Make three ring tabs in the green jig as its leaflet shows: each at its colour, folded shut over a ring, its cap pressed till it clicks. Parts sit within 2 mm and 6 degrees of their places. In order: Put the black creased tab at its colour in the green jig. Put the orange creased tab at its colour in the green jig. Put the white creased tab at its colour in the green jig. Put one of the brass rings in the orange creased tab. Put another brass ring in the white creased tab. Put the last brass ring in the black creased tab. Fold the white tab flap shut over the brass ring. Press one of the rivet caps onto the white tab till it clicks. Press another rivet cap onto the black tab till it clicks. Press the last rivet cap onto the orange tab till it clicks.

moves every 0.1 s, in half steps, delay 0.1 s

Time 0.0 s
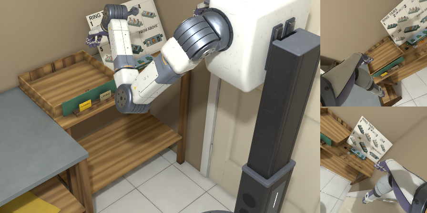C538 R554718671500600500434500575096t515488623i521606624m504606625r487607622l472604602e628715616 L451715611500600500566500425096t515512623i521394624m504394625r487393622l472396602e483710524

hold
B500500503
B500500510
B500500521
B500500532
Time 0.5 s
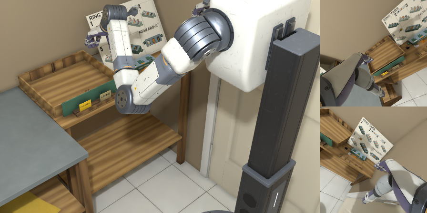C538 R549718670500600500432500573096t515488623i521606624m504606625r487607622l472604602e625715617 L449715607500600500568500427096t515512623i521394624m504394625r487393622l472396602e483710521

B500500542
B500500550
B500500559
B500500566
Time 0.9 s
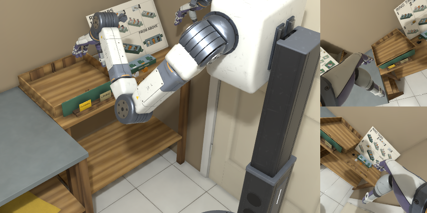C538 R529718664500600500422500562096t515488623i521606624m504606625r487607622l472604602e611715623 L438715587500600500578500438096t515512623i521394624m504394625r487393622l472396602e485710506

B500500571
B500500575
B500500579
B500500581
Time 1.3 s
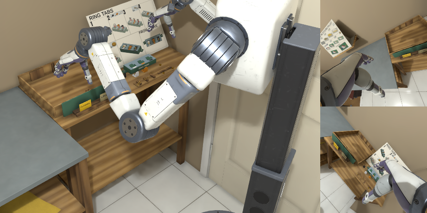C538 R499718648500600500410500543096t515488623i521606624m504606625r487607622l472604602e589715627 L428715553500600500590500457096t515512623i521394624m504394625r487393622l472396602e492710485

B500500580
B500500579
B500500577
B500500571
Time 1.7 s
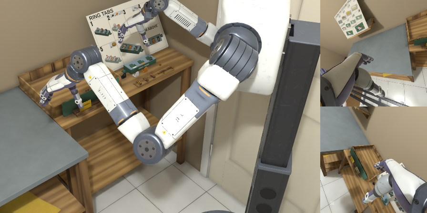C538 R473718625500600500402500521096t515488623i521606624m504606625r487607622l472604602e565715626 L426715516500600500598500479096t515512623i521394624m504394625r487393622l472396602e504710465

B500500566
B500500559
B500500553
B500500544
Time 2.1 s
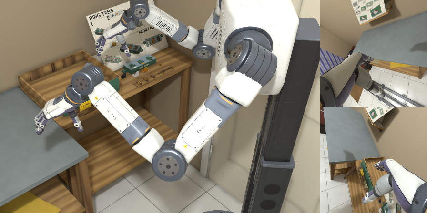C538 R456718604500600500400500503096t515488623i521606624m504606625r487607622l472604602e547715621 L430715488500600500600500497096t515512623i521394624m504394625r487393622l472396602e516710452

B500500533
B500500523
B500500512
hold
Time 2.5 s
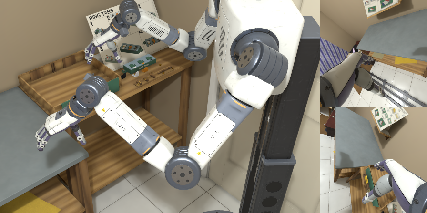C538 R451718594500600500400500495096t515488623i521606624m504606625r487607622l472604602e540715618 L433715477500600500600500505096t515512623i521394624m504394625r487393622l472396602e522710447

hold
hold
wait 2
Rm500499500
Ri498500500m500485500r500492501l500499501
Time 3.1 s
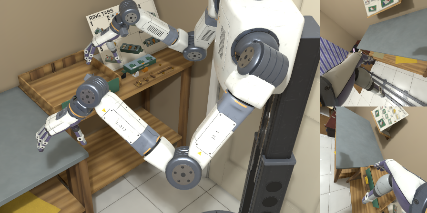C538 R451718594500600500400500495096t515488623i521606624m504606625r487607622l472604602e540715618 L433715477500600500600500505096t515512623i521394624m504394625r487393622l472396602e521710447

Ri496500500m500453485r500462496l502480507
Ri495500500m501445465r502437471l505448498
Rm502458453r502446450l507437471
Ri498500500m502482464r502473451l505458452
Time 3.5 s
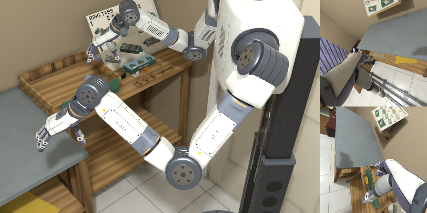C538 R451718595500600500400500495077t515488623i517605624m505554601r488553607l475566607e540715618 L433715477500600500600500505096t515512623i521394624m504394625r487393622l472396602e521710447

Rr501495472
Rm501498494l500500482
hold
R501502512500502500500t500511501i500489501r500500499l501500498
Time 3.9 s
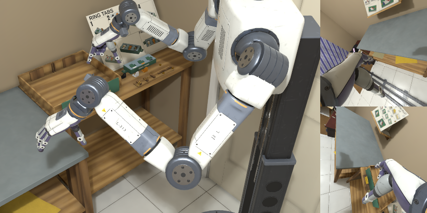C538 R451718594500600500400500495072t515488623i516605624m506544575r490540567l478538561e540715618 L433715477500600500600500505096t515512623i521394624m504394625r487393622l472396602e521710447

R505506530500506500500
R507512558500512500500t500514501i500486501
R512516583500518502500t500512500i500487500
R514518607502526502500t500513500i500487500
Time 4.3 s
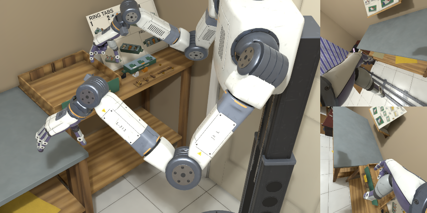C538 R452720602500600500400500501051t515501624i516591625m507543574r490540566l479539560e545714621 L433715477500600500600500505096t515512623i521394624m504394625r487393622l472396602e521710447

R518522623502536502500t500513500i500488500
R516524629502542504500t500512500i500488500
R517526633502546504500t500510500i500488500
R518524631502548504500t500509500i500488500
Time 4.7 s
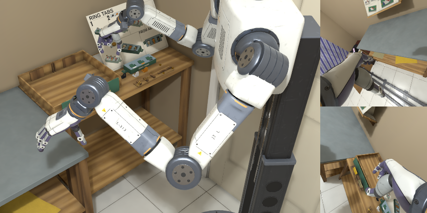C538 R455724627498600501403498526028t515516624i516575625m507543574r490540566l479539560e554714625 L433715477500600500600500505096t515512623i521394624m504394625r487393622l472396602e521710447

R519524633502550504500t500509500i500488500
R518524631502548504500t500510500i499495500
R517526633502548504500t500509500i500495500
R516524627502544502500t500507498i501491498m500500499r500500499l500501499
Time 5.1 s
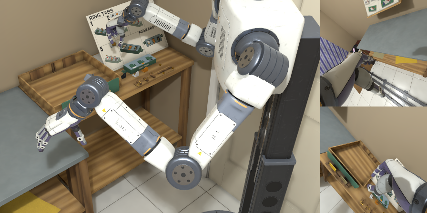C538 R459729654496600502418496557011t515527625i515564625m507543574r490540566l479539560e556713625 L433715477500600500600500505096t515512623i521394624m504394625r487393622l472396602e521710447

R515522615504536502500t500503500i500498500m499500500
R513518599504528502500t500507498i501492498m500500499
R510516583502522502500t501516495i502486494m500500497r500500497l500500497
R506510564502514502500t500499501i500503501m500500501r500500501l500500501
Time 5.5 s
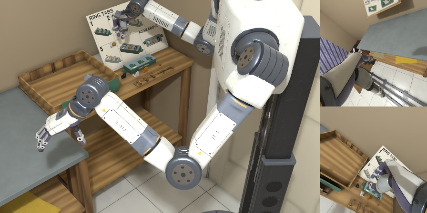C538 R462734677496600505434494574000t515535623i516556624m506543574r490540566l479539559e553712628 L433715477500600500600500505096t515512623i521394624m504394625r487393622l472396602e521710447

R504508544502510500500
R504506526m500500502r500500502l500500502
R501502512
Rt500499500
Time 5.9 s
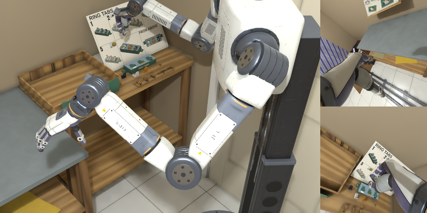C538 R462735685496600505438494578004t515533625i516561626m506543575r490540566l478539560e552710629 L433715477500600500600500505096t515512623i521394624m504394625r487393622l472396602e521710447

hold
hold
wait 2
R500506500 L500506500
R500516500e502516498 L500516500e500516500
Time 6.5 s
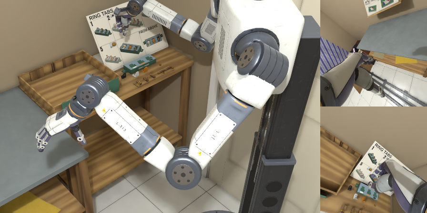C538 R462735685496600506438493578005t515532625i516561626m506543574r490540566l478539560e552710629 L433715477500600500600500505096t515512623i521394624m504394625r487393622l472396602e522710447

R500528500e502530500 L500528500e500530500
R500538500e500542500 L500538500e498540500
R500546500e502544498 L498544500e500544500
R500556500e502548496 L500556500e506548499
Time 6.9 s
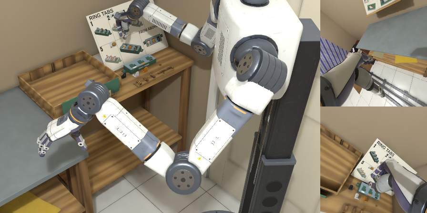C538 R462743685496600506438493578005t515532625i516561626m506543574r490540566l478539560e552718629 L433723477500600500600500505096t515512623i521394624m504394625r487393622l472396602e522717447

R500552500e502546498 L500552500e504546500
R500546500e502544500 L500546500e502544500
R500542500e502544500 L500542500e500542500
R500544500e502544500 L500544500e500544500
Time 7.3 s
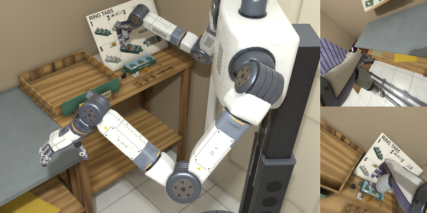C538 R462753685496600506438493578005t515532625i516561626m506543574r490540566l478539560e552727629 L433733477500600500600500505096t515512623i521394624m504394625r487393622l472396602e522726447

R500546500e500546498 L500546500e500544500
R500544500e500544500 L500542500e500544500
R500544500e500544500 L500544500e500544500
R500542500e502544500 L500540500e500542500
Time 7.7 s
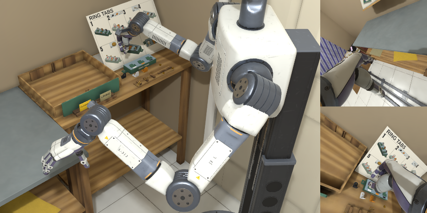C538 R462762685496600506438493578005t515532625i516561626m506543574r490540566l478539560e552736629 L433742477500600500600500505096t515512623i521394624m504394625r487393622l472396602e522735447

R500544500e502544500 L500544500e500544500
R500544500e502544500 L500544500e500544500
R500544500e500544500 L500544500e500544500
R500544500e500544500 L500544500e500544500
